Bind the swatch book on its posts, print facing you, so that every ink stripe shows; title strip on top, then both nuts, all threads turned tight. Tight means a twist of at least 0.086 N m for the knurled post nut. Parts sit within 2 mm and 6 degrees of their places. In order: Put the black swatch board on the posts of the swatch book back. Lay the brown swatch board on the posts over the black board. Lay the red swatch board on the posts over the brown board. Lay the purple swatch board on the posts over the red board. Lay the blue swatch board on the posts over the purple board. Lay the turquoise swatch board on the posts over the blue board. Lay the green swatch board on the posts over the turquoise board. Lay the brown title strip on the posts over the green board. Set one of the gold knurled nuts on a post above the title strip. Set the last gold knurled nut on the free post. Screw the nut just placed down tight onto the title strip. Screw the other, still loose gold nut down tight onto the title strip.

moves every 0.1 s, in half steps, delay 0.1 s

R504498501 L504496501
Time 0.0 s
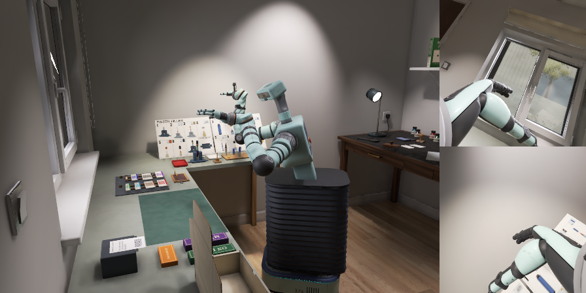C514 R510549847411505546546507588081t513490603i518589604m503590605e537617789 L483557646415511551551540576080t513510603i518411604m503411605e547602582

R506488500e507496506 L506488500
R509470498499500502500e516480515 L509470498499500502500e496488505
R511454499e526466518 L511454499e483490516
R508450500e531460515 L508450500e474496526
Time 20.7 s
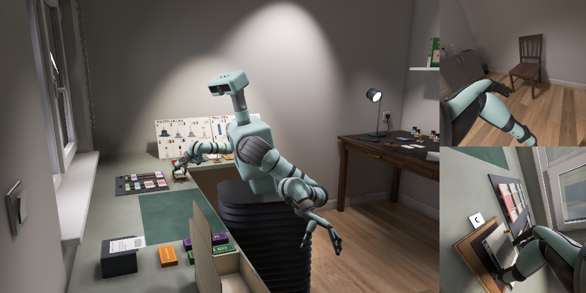C514 R438655715487591540404499470037t512505605i512572605m505538553e528623743 L573632466483582446406502534080t513510603i518411604m503410605e596627555

Rt500504500i500496500
Rt500499500i500501500
Rt500499500i500501500
Rt500498500i500502500
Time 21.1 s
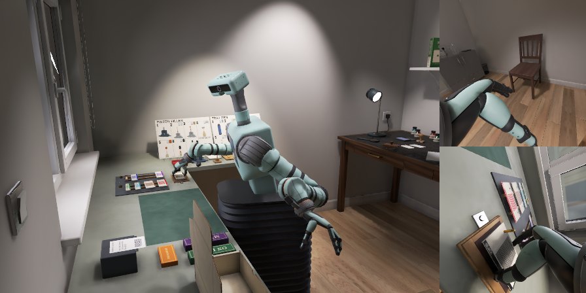C514 R438656715487591540404499471039t513504604i512573605m505538553e528623743 L573632466483582446406502534080t513510603i518411604m503410605e596627555

Rt500498500i500502500
Rt500496500i500505500m500500501
Rt500497500m500499505
Rt500499500m500500505
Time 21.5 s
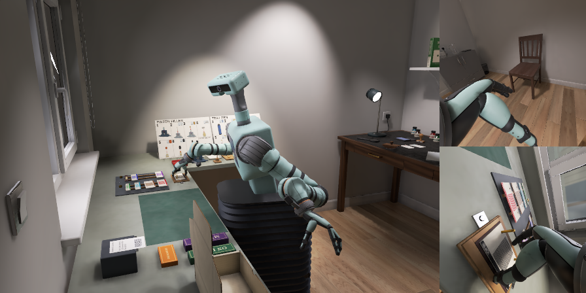C514 R438656715487591540404499471043t512501604i512576605m505538553e528623743 L573632466483582446406502534080t513510603i518411604m503410605e596627555

Rm500500505
Rm500500505
hold
Rm500500503
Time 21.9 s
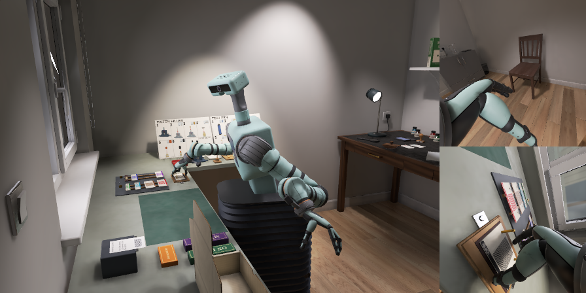C514 R438656715487591540404499470046t513500604i512579605m505537559e528623743 L573632466483582446406502534080t513510603i518411604m503410605e596627555

hold
Rm500500501
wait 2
R500480500
R499464498t500503500i500497500
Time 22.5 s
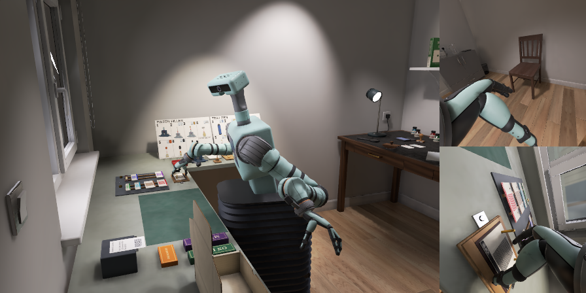C514 R438656715487591540404499471046t513500604i512579605m505537562e528623743 L573632466483582446406502534080t513510603i518411604m503410605e596627555

R489452488
R476448476t500508501i500492501m500500499
R454466458501498498500t500501500i500499500m500500501
R436488440t500505500i500495500m500500499e399522475
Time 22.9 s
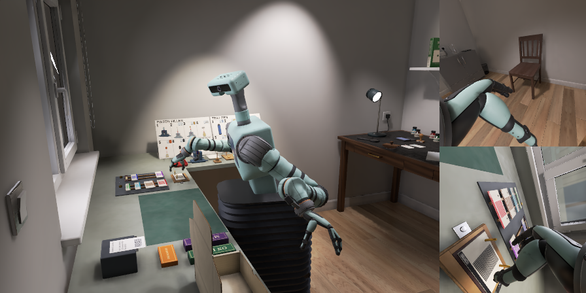C514 R434646711487591540405499470038t513504605i512574606m505537562e521620745 L574632467482582446406502534080t513510603i518411604m503410605e596627555

R428496433500498500500t500498499i500502499m500500501e397532460
R428498431t500498500i500502500
R430500432498496501500
R432502434
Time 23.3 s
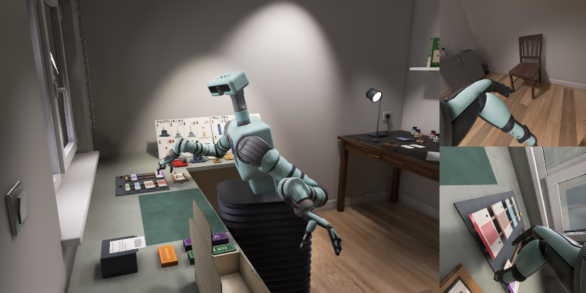C514 R418646696487591540405500469040t513504605i512575605m505537563e498626738 L573632466483582446406502534080t513510603i518411604m503410605e596627555

R441506444
R453510453500498500500
R466510465
R478508477498498501500
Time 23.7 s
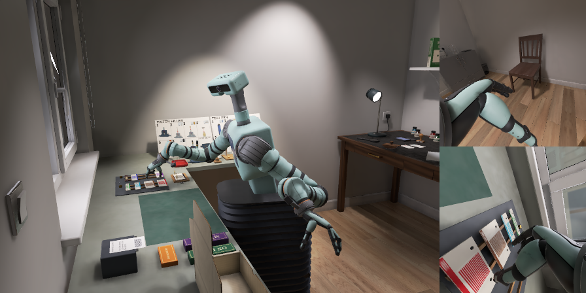C514 R405648685487591540405501468041t512503605i512575606m505537563e483629726 L573632466483582446406502534080t513510603i518411604m503410605e596627555

R491504489498498501500
R499500498
hold
hold
R502496501
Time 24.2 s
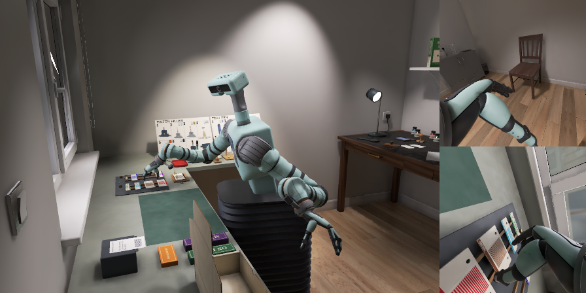C514 R403649682486591539406500467041t512503605i512575606m505537563e480630723 L573632466483582446406502534080t513510603i518411604m503410605e596627555

hold
R498502499
R494514498
R492524498
R494528498
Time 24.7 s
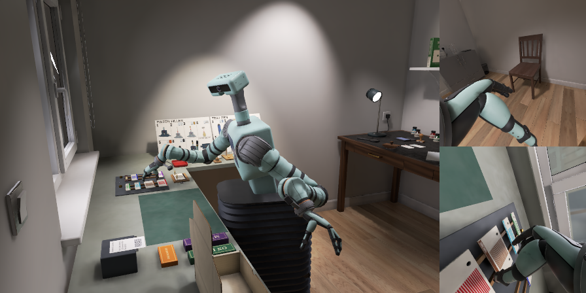C514 R402652682486591539406500467041t512503605i512575606m505537563e480630723 L573632466483582446406502534080t513510603i518411604m503410605e596627555

R498522499
R500514500
hold
R502500501
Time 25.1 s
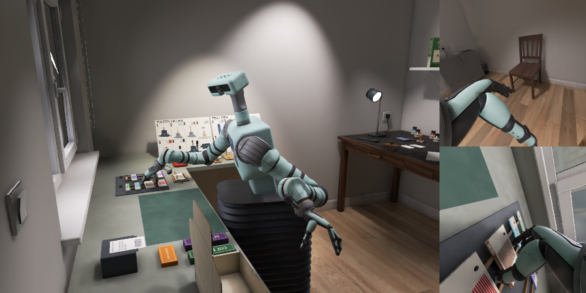C514 R401657682486591539406500467041t512503605i512575606m505537563e481632722 L573632466483582446406502534080t513510603i518411604m503410605e596627555

hold
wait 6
Rt500504500i500496500
hold
hold
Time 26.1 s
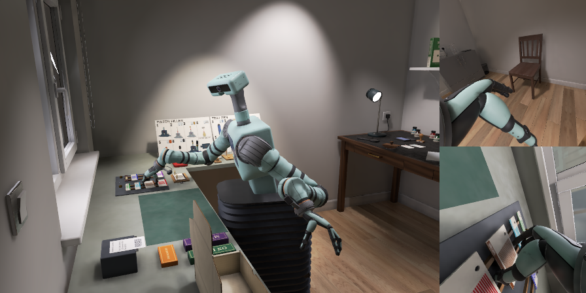C514 R401657682486591539406500467037t512505605i512573606m505537563e481632722 L573632466483582446406502534080t513510603i518411604m503410605e596627555

Rt500503500i500496500
hold
Rt500499500i500501500
Rt501503500i501497500m500500499
Rt501509500i501491500m500500497
Rt501513499i501486499
Rm500500497
R502492501t500514498i501486498m500500497
R502484501
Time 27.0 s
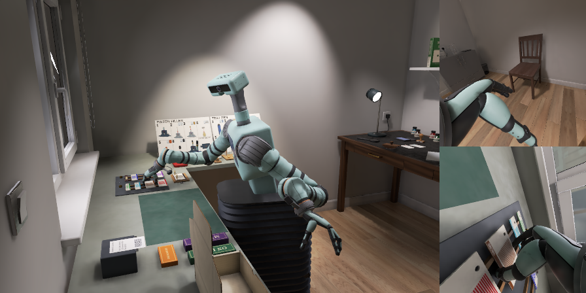C514 R401656682486591539406500467033t513508605i513569606m505537559e481632722 L573632466483582446406502534080t513510603i518411604m503410605e596627555

R503470503t500514499m500500497
R507450506
R524444519
R548450541500502500500m500500498
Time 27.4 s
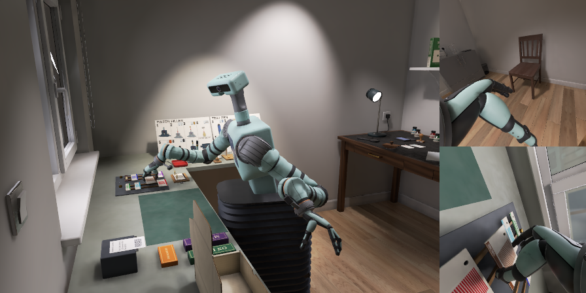C514 R403648684486591539406499467033t512507604i513569605m505537556e481629724 L573632466483582446406502534080t513510603i518411604m503410605e596627555

R568464559
R579482566
R582496569501504498500t501515499m500501498
R583498572
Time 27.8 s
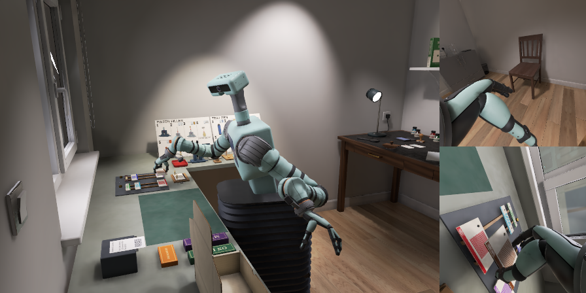C514 R417643696486591539405499468033t512507605i513569605m505537554e492626734 L573632466483582446406502534080t513510603i518411604m503410605e596627555

R579498566
R572500560e597480530
R559506548501504498500e584490518
R544516536
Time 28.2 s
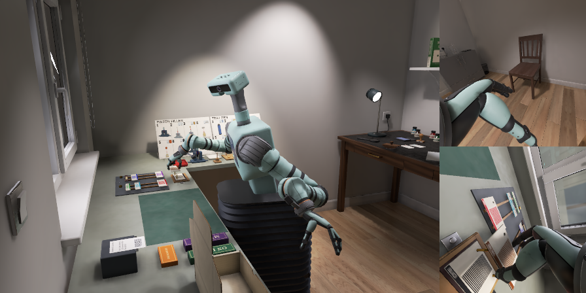C514 R433644710487591539405500469033t513508605i513569605m505538553e514621745 L573632467482582446406502534080t513510603i518411604m503410605e596627555

R527522522502502501500
R512518510
R503510503
hold
